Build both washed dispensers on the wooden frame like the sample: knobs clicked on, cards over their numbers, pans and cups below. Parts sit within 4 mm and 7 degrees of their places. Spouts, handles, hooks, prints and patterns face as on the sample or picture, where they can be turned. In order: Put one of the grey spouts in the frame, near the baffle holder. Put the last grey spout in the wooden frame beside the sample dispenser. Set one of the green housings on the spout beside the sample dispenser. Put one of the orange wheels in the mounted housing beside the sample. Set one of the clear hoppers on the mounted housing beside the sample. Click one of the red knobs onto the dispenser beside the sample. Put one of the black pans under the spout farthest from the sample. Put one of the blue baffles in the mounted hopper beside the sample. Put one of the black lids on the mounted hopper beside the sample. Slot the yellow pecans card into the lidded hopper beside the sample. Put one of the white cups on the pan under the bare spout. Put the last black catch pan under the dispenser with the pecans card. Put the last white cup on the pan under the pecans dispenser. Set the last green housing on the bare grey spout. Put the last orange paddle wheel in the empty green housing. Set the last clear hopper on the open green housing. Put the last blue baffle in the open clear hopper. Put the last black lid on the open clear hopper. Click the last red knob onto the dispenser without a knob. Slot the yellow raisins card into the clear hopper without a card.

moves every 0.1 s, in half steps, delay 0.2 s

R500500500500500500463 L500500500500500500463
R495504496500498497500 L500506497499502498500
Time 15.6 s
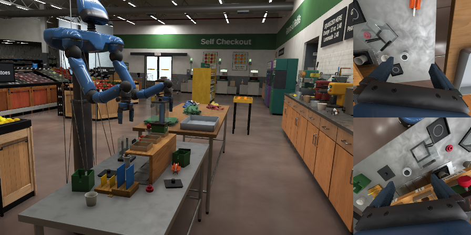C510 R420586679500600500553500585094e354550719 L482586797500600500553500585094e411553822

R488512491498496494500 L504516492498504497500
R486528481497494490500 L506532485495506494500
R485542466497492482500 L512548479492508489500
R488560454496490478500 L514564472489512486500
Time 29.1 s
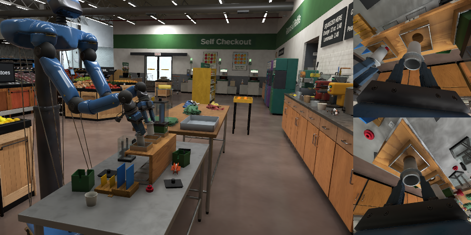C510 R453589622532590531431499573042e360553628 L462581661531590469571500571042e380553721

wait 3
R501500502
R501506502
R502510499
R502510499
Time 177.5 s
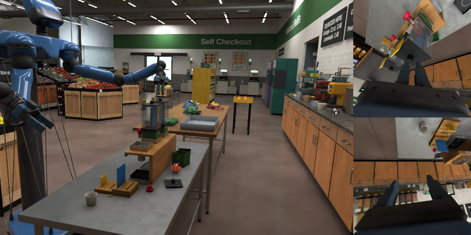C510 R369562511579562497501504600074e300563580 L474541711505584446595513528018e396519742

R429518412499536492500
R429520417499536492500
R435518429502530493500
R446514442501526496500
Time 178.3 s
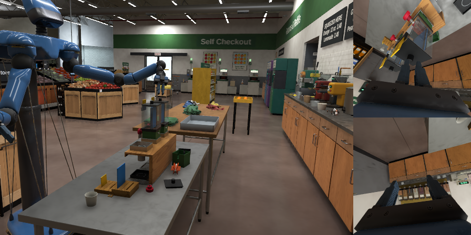C510 R344569482577554466541500591074e289563577 L474541711505584446595513528018e396519742

hold
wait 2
B500501500
B502506500
B505515500
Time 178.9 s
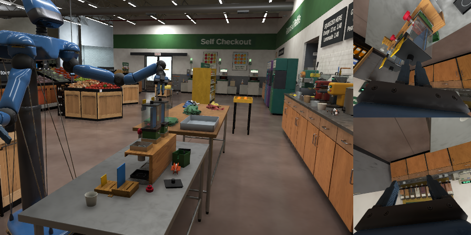C510 R344569481576554465542500591074e289563577 L474541711505584446595513528018e396519742

B509526501
B513536501
B517545501
R505494509 B519552501
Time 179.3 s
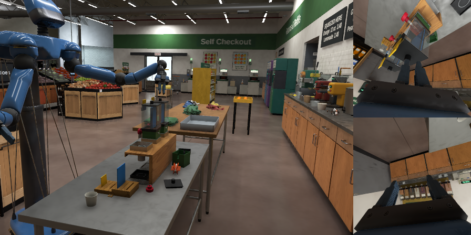C510 R347570485577554465541500591074e293563582 L476540715505584446595512528018e399519748

B521557501
B522560501
B522561501
B521560502
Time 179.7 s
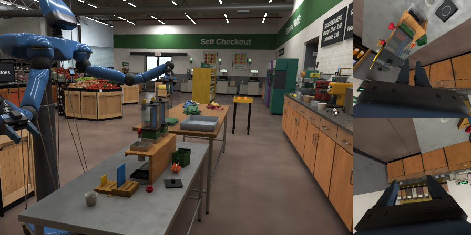C510 R362569506577554465541500591074e306563602 L491541736505584446595513529018e412519768

B521557502
B520553501
B517547501
B514539501
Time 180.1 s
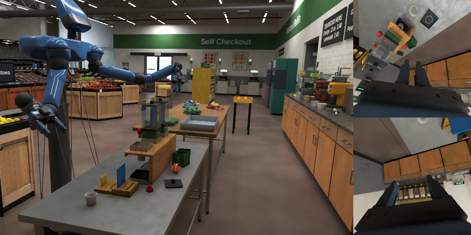C510 R378569531577554466541500591074e323563625 L506541761505584446595513529018e428519792

B511530501
B508520500
B503509500
hold
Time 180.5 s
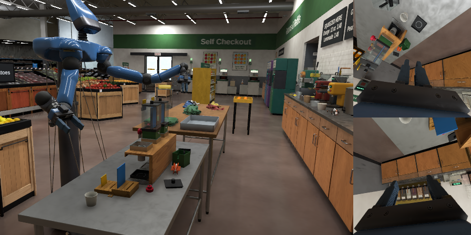C510 R391569548577554466540501591074e335563643 L518541779505584445595513529018e440519810

hold
hold
hold
hold
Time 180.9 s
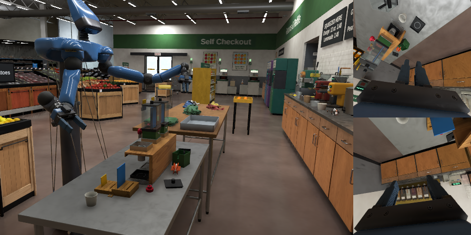C510 R391569548577554466540500591074e335563643 L518541779505584446595513529018e440519810

hold
hold
hold
hold
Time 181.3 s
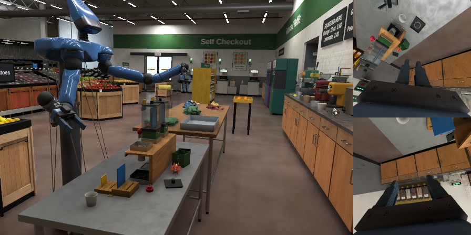C510 R391569549577554466540500591074e335563643 L518541780505584446595513529018e440519810

hold
R500504500 L500506500
R501512502e500514500 L501514502e500514500
R501522502e500526500 L501524502e500524500
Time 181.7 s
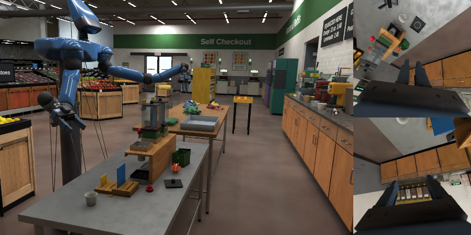C510 R391569548577554466540500591074e335563643 L518541779505584446595513529018e440519810

R500532500e500534500 L500530500e500532500
R500538500e500538500 L500536500e500538500
R500544500e501542502 L498544501e500544500
R500550500e499544503 L498552501e498548501
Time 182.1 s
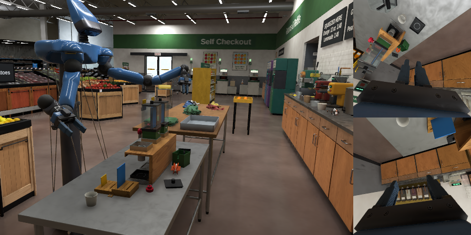C510 R391575548577554466540500591074e335570643 L518547779506584446595513529018e440526810

R500546500e501542502 L500546500e500544500
R498542501e500542500 L500542500e500542500
R498540501e500542500 L500540500e500540500
R500540500e500542500 L498540501e500542500
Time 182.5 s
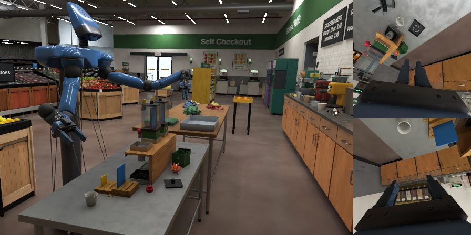C510 R391586548577554466540500591074e335580644 L518557779506584446595513529018e440536810

R500540500e500540500 L498540501e500542500
R500538500e500540500 L500540500e500540500
R500540500e500540500 L500540500e500540500
R500538500e500540500 L500538500e500540500
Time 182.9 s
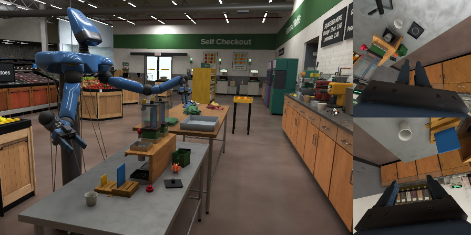C510 R391594548577554466540500591074e335587644 L518566779505584446595513529018e439543810

R500538500e500540500 L500538500e500538500
R498540501e500540500 L500540500e500540500
R498540501e500540500 L498538501e500540500
R500538500e500540500 L498538501e500540500
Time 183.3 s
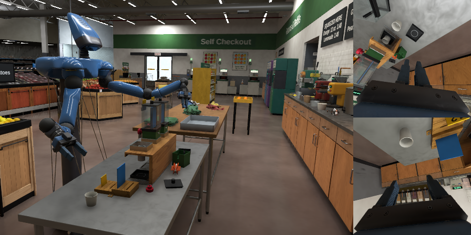C510 R391603548577554466540500591074e335595644 L518574779505584446595513529018e440552810

R500538500e500540500 L500540500e500540500
R500538500e500540500 L500540500e500540500
R500540500e500540500 L500538500e500540500
R500540500e500540500 L500540500e500540500
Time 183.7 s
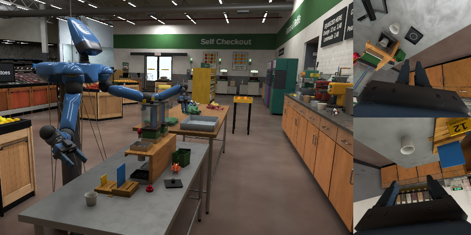C510 R391612548577554466540500591074e335604644 L518583779505584446595513529018e439561810

R500536500e500540500 L500538500e500538500
R498538501e500540500 L498538501e500540500
R498540501e500540500 L498538501e500540500
R500540500e500540500 L501540502e500540500
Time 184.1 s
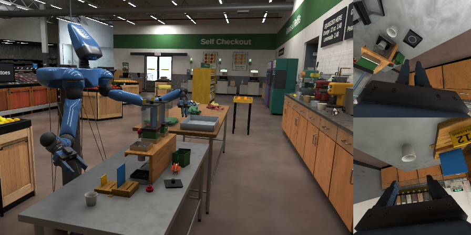C510 R391620548577554466540500591074e335613644 L518592779505584446595513529018e440569810

R500538500e500540500 L500538500e500538500
R500538500e500540500 L500538500e500540500
R500538500e500540500 L500538500e500540500
R500538500e500540500 L500538500e500540500
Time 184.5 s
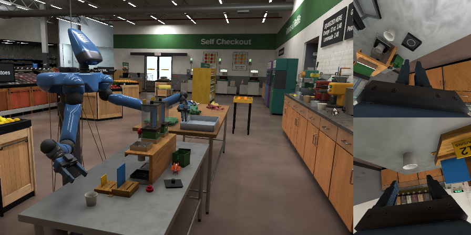C510 R391629548577554466540500591074e335622644 L518601779505584446595513529018e440578810

R500532500e499538498 L500532500e502536499
R500522500e501532497 L498522501e502528499
R498512501e499520498 L498512501e500518500
hold
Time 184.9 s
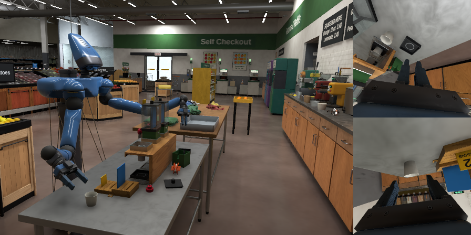C510 R391638548577554466540500591074e335632643 L518610779505584446595513529018e440588810

hold
hold
hold
L501514497497504499500
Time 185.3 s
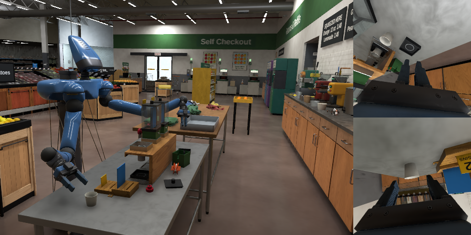C510 R391639548577554466540500591074e335633643 L518610779506584446595513529018e440589810

L500526494497508497500
L496542487494514494500
L491554478489518493500
L484568470485524492500
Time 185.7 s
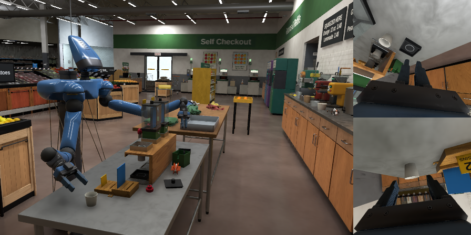C510 R391639548577554466540500591074e335633643 L518614778505583444596511525018e440590810

L475574464482526491500
L471574463478526491500
L472568465477524489500
R500500500 L475562468480520490500
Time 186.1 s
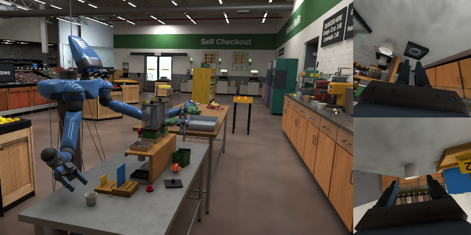C510 R391639548577554466540500591074e335633643 L514630771498575434600507506018e437598809

L481554468483516493500
L488540470488508496500
L492528475
L496514487
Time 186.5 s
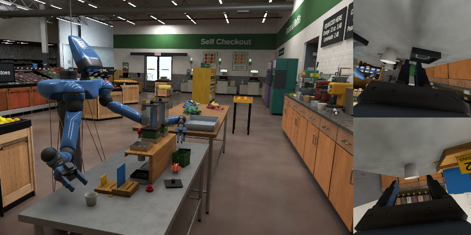C510 R391639548577554466540500591074e335633643 L509642764493565424600501491018e433606809

L499502496500502500500
hold
hold
hold
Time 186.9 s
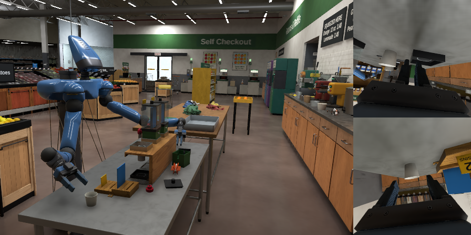C510 R391639548577554466540500591074e335633643 L508645761492564424600500490018e433607807

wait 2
L498508488
L498516475500498500500
L497526465
L497532461
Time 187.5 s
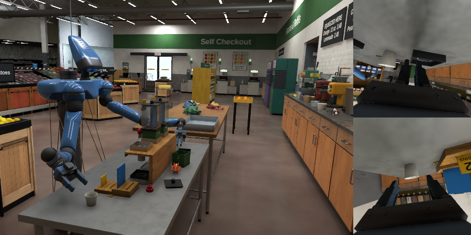C510 R391639548577554466540500591074e335633643 L508647759493564424600500491018e432608806

L497528467
L497518480
L499508492
hold
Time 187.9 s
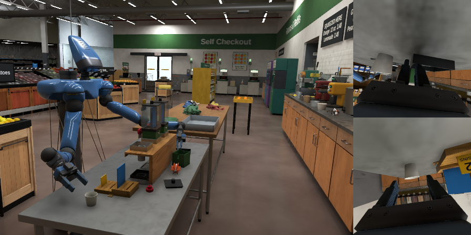C510 R391639548577554466540500591074e335633643 L508652752493564424600500491018e432608803

L500498500
L500498500502500499482
hold
L498500501500500500500
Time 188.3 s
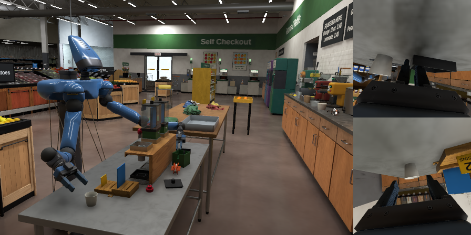C510 R391639548577554466540500591074e335633643 L508653752493564424600500491018e432608802

hold
L500500500
hold
hold
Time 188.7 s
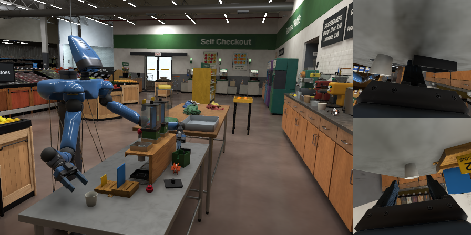C510 R391639548577554466540500591074e335633643 L508653752493565424600500491003e432608802

hold
R510508492
R522516484
R539526478
R549534475
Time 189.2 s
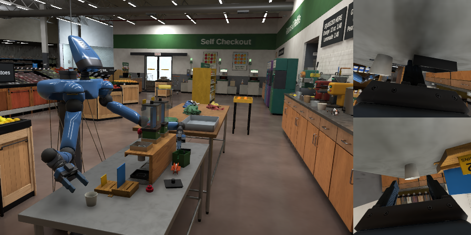C510 R393641547577554466540500592074e336632642 L508653752493565424600500491003e432608802

R551538477
R546532478500502500500
R535524486
R522514491
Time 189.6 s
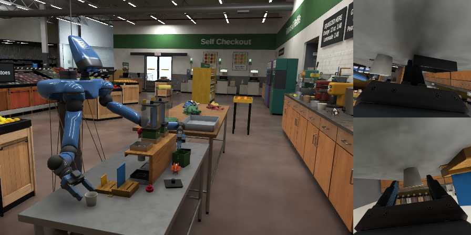C510 R404649541577554466540500591074e341628639 L508653752493565424600500491003e432608802

R509508497
hold
R500498500
R500498500500500500497
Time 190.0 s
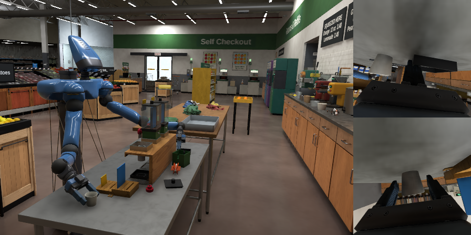C510 R407651540577554466541500591074e343626638 L508653752493565424600500491003e432608802

R500498500500500500496
hold
hold
R500500500500500500497
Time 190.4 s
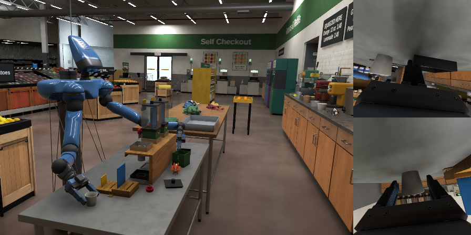C510 R407651540577554466541500591070e343626638 L508653752493565424600500491003e432608802

hold
R500498500500500500497
hold
R498498501500500500497
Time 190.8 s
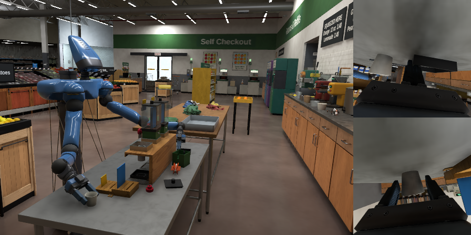C510 R407651540577554466541500591064e343626638 L508653752493565424600500491003e432608802

hold
R500500500500500500497
hold
R500500500500500500497
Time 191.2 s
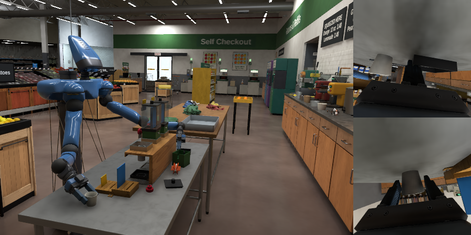C510 R407651540577554466541500591058e343626638 L508653752493565424600500491003e432608802

hold
R500500500500500500497
hold
hold
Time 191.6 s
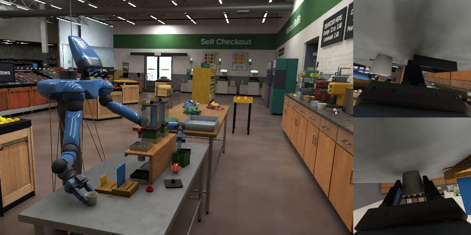C510 R407651540577554466541500591054e343626638 L508653752493565424600500491003e432608802

hold
hold
hold
R502500499
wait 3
R500492500 L500484500
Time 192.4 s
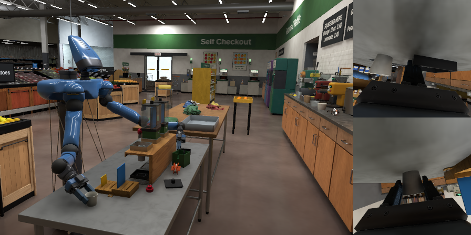C510 R407651540577554466541500591053e343626637 L508653752493565424600500491003e432608802

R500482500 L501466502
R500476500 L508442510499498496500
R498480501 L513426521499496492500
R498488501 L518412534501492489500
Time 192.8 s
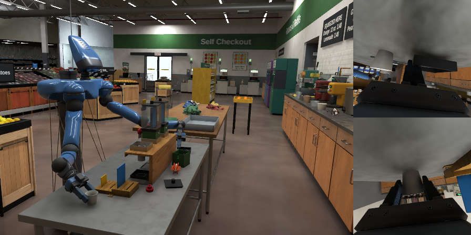C510 R407648540577554466541500591053e343626637 L508648752493565424600500491003e432608802

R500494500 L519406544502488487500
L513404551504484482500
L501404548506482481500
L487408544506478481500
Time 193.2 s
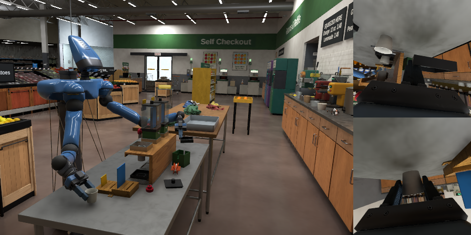C510 R407646540577554466541500591053e343625637 L512629760505566425600491499003e432609806

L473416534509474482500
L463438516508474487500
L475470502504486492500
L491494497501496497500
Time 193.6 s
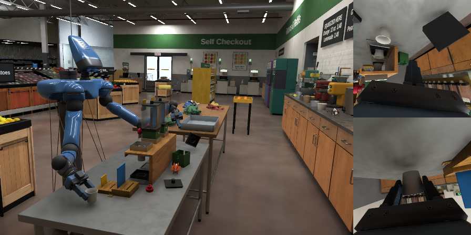C510 R407646540577554466541500591053e343625637 L508610769528569433596477516000e428616808

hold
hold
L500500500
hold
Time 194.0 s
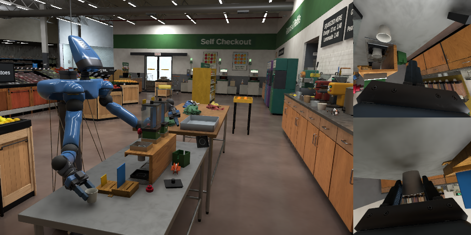C510 R407646540577554466541500591053e343625637 L506608769532569435595474520000e426619807

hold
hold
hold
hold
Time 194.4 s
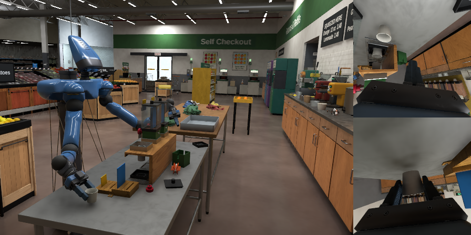C510 R407646540577554466541500591053e343625637 L506608769532569435595474520000e426619808

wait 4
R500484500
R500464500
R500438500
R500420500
